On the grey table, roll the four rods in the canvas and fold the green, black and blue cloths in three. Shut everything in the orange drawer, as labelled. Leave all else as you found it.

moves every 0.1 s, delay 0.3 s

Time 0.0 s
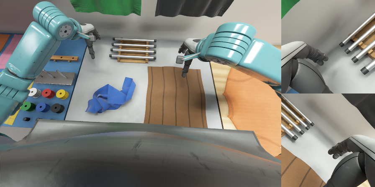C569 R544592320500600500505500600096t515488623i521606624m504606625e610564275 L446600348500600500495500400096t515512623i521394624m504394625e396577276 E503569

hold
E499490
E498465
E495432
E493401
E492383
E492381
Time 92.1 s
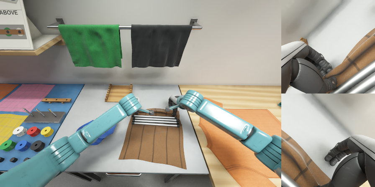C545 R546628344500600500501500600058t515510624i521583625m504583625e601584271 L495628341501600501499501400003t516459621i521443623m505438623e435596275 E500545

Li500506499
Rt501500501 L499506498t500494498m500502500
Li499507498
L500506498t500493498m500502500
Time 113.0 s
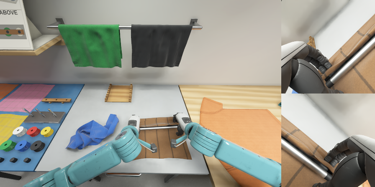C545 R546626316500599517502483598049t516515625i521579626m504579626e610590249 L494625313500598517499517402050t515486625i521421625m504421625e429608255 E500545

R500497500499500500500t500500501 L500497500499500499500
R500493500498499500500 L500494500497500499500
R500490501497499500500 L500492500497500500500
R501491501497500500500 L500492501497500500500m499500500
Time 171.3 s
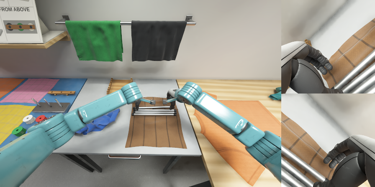C545 R543620350500600502501498600043t515518624i521576625m504577625e596584274 L496620350500600502499502400045t515483624i521423625m504423625e431581288 E500545

R500502514t500504500i500498500m500499500 L500501514t500495500i500502500m500501500
R500503512t500501500i500499500m500499500 L500503511t500499500i500500501
R500505509t500502500i500499500m500499500 L500505508t500498500i500501500
R500506506t500508498i500495499m500497499 L500506506t500492499i500505499m500503499
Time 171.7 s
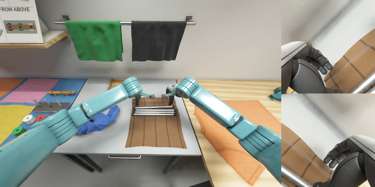C545 R543620357500600502501498600042t516519624i521575625m504576625e592583278 L496620357500600501499501400045t515483624i521423625m504423625e435578290 E500545

R500506504t500501500i500499500m500499500 L500507504t500499500i500501500m500501500
R500507503t500498500m500499500 L500507503t500502500i501500500m500501500
R500508501 L500507502
R500508500 L500508500
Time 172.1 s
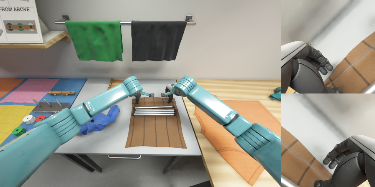C545 R543622361500600502501498600034t516524624i521572625m504574625e590582279 L496622361500600501499501400036t515477624i521427625m504425625e437577291 E500545

R500508500 L500508500
R500507500 L500507500
L500504500
Le498498501
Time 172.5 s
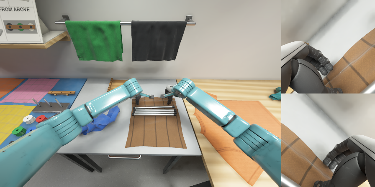C545 R543625361500600502501498600038t515520624i521573625m504573625e589583279 L496626361500600501499501400040t515481624i522426625m504425625e438578290 E500545

hold
hold
hold
hold
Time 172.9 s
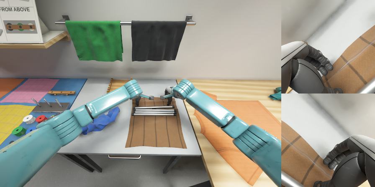C545 R543627361500600502501498600038t515520624i521573625m504573625e589584279 L496627361500600502499502400041t515481624i522426625m504425625e438579290 E500545

R500502500 L500502500
R500503500 L500503500
R500504500 L500504500
R500505500 L500505500t500498500i499501500
R500506500 L500506499t501493500i499504500m500502500
R500506500500501500500 Lt501488498i499507499m500504499
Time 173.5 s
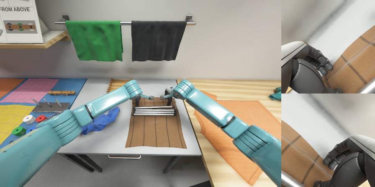C545 R543627361500600502501498600038t515520624i521573625m504573625e589584279 L496627361500600502499502400041t515481624i522426625m504425625e438578290 E500545

Lt502488498i500507499
R501506500500500500500t500500501 L499505501t501493499i500504500m500503500
Lt500499500i500501500
R501506500t501502500i500499500 L499505500t500502501i500499501
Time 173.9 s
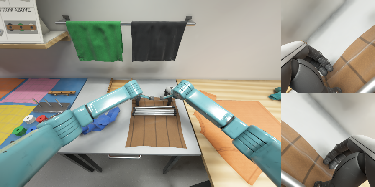C545 R543627362499600502501498600038t515520624i521573625m504573625e588584279 L496627362500600501499501400034t515477624i521429625m504427625e438579291 E500545

Rt501507499i500496500m500498500 L499505500500500500500
Rt501510498i500494499m500497499 Lt500503501
Rt501508499m500497500
Rt501504500i500498500
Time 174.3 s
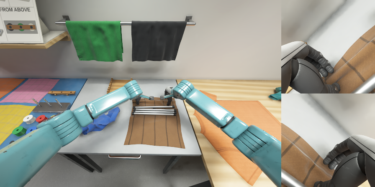C545 R543627362499600502501498600038t515520624i521573625m504573625e588584279 L496628362500600502499502400025t515471623i521433624m504430624e438579290 E500545

hold
R501505501t501506500i500497500m500497500 Lt500498500i500502500m500502500
R501505502t501512497i500492498m500495499 L499506501t501492499i500505499m500504500
Rt501512497i500492498m500495499 L499505502t501489497i500508498m500505499
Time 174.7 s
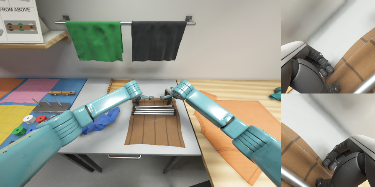C545 R543628362499600502501498600027t515527623i521568624m504570625e588584279 L496627362501600503499503400025t515471623i521433625m504430625e438579290 E500545

R500505503t501510497i500493498m500495499 L499505503t501489497i500507498m500505499
R500504503 L500505502t500492498i500505499m500504500
Rt500503500i500497500m500498501 L500504501
R500504501t500502500m500498500 L500504501t500497500i500503500m500502501
